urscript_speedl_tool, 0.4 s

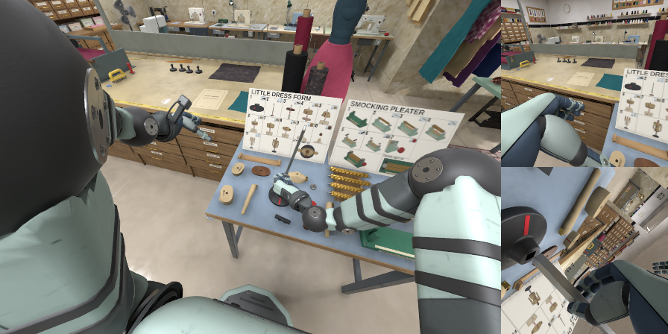R 125 493 380, 24 24 94, -97 4 24, 8, tips 12 27 105, 18 49 105, 4 47 104, -8 36 47. L -139 293 403, 62 70 35, 49 1 -87, 81, tips 13 10 103, 18 -89 104, 3 -89 105, -11 -90 102. Base. Head 15 49. Camera 614, 0 75 66, 100 0 0

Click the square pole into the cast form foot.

speedl(in_tool([0.002, 0.005, 0.001, 0.00, 0.00, 0.00]), a=5) # right
rq_move(255) # right
set_thumb([-0.003, -0.005, 0.003]) # right
set_index([0.000, 0.003, -0.001]) # right
set_middle([0.001, 0.002, 0.002]) # right
set_ring([0.000, 0.000, 0.000]) # right
speedl(in_tool([0.000, 0.000, 0.000, 0.00, 0.00, 0.00]), a=5) # left
rq_move(0) # left
set_thumb([0.000, 0.000, 0.000]) # left
set_index([0.000, 0.000, 0.000]) # left
set_middle([0.000, 0.000, 0.000]) # left
set_ring([0.000, 0.000, 0.000]) # left
set_base([0.000, 0.000, 0.000])
set_head([0.00, 0.00])
